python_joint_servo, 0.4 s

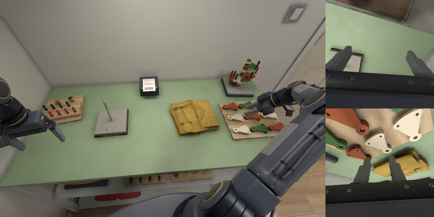R joints 60 42 8 62 17 70 -110, 436 -585 102, 37 41 -83, -73 69 1, 36. L joints 1 6 0 102 -21 73 5, 395 289 268, 0 0 -100, 0 100 0, 110. Torso joints 497. Base. Head -15 49. Camera 47 -22 728, 63 -17 -76, -27 -96 0
right.servo_j([1.054, 0.725, 0.134, 1.080, 0.304, 1.217, -1.927])
right.gripper.move(0.036)
left.servo_j([0.013, 0.108, -0.008, 1.775, -0.365, 1.271, 0.090])
left.gripper.move(0.110)
torso.move(0.497)
base.move(0.000, 0.000, 0.000)
head.move(-0.269, 0.859)

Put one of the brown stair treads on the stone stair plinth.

right.servo_j([1.094, 1.008, 0.187, 0.633, 0.304, 1.527, -2.067])
left.servo_j([0.014, 0.107, -0.008, 1.776, -0.366, 1.271, 0.090])
